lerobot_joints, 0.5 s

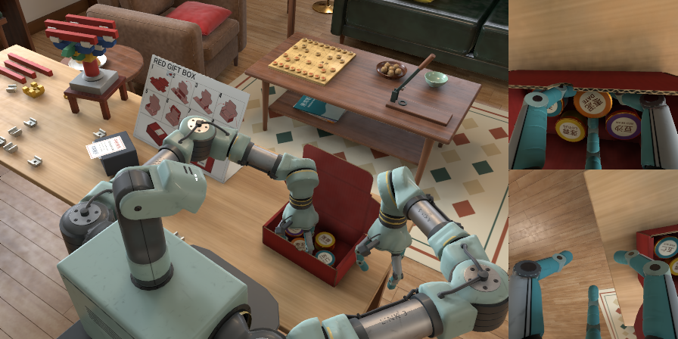R joints 100 39 -100 99 -120 116 152, 489 -231 881, -10 -12 -99, 66 74 -16, 70, tips 0 -43 146, 37 22 146, -37 22 146. L joints 88 15 -104 85 -107 84 163, 506 13 766, -9 -12 -99, -49 87 -6, 53, tips 0 34 146, 30 -18 146, -30 -18 146. Torso joints 264. Base. Camera -229 -419 1806, 58 47 -67, 63 -78 0
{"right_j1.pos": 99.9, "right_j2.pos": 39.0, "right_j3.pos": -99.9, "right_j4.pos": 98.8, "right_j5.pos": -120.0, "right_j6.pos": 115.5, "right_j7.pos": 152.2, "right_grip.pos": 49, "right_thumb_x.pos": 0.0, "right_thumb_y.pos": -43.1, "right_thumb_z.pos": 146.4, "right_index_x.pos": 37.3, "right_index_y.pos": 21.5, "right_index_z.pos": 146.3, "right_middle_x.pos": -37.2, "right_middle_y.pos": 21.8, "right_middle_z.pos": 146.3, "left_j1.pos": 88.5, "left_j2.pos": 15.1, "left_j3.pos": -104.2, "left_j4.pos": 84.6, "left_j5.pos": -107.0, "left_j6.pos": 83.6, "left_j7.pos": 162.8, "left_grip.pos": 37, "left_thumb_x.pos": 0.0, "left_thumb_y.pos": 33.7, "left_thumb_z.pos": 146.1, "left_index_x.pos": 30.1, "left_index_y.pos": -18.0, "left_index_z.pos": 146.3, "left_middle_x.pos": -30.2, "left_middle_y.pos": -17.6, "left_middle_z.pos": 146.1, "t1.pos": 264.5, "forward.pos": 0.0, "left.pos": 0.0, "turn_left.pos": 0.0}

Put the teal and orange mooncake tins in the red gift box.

{"right_j1.pos": 99.9, "right_j2.pos": 39.0, "right_j3.pos": -99.9, "right_j4.pos": 98.7, "right_j5.pos": -120.0, "right_j6.pos": 115.5, "right_j7.pos": 152.2, "right_grip.pos": 50, "right_thumb_x.pos": 0.0, "right_thumb_y.pos": -43.4, "right_thumb_z.pos": 146.4, "right_index_x.pos": 37.6, "right_index_y.pos": 21.9, "right_index_z.pos": 146.4, "right_middle_x.pos": -37.8, "right_middle_y.pos": 21.6, "right_middle_z.pos": 146.4, "left_j1.pos": 88.3, "left_j2.pos": 15.1, "left_j3.pos": -104.2, "left_j4.pos": 84.5, "left_j5.pos": -107.1, "left_j6.pos": 83.4, "left_j7.pos": 162.8, "left_grip.pos": 48, "left_thumb_x.pos": 0.0, "left_thumb_y.pos": 43.4, "left_thumb_z.pos": 146.1, "left_index_x.pos": 38.0, "left_index_y.pos": -21.9, "left_index_z.pos": 146.2, "left_middle_x.pos": -37.2, "left_middle_y.pos": -21.5, "left_middle_z.pos": 146.3, "t1.pos": 264.5, "forward.pos": -0.1, "left.pos": 0.0, "turn_left.pos": 0.0}
